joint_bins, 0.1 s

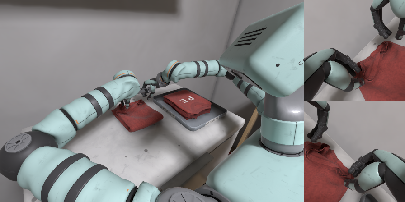R joints 109 57 -74 107 82 -78 99, 617 -52 87, 13 16 -98, 98 13 16, 15, tips 13 26 104, 18 53 105, 4 53 105. L joints 98 57 -60 110 82 -88 97, 606 67 86, 13 -16 -98, -98 15 -15, 14, tips 12 -26 104, 18 -53 105, 3 -53 105. Torso joints 118. Base. Camera 99 325 447, 67 -53 -51, -60 -80 5

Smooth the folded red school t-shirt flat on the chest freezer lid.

127 130 127 135 123 126 134 46 128 128 128 128 128 128 128 128 128 127 129 127 135 124 126 135 46 128 128 128 128 128 128 128 128 128 128 128 128 128
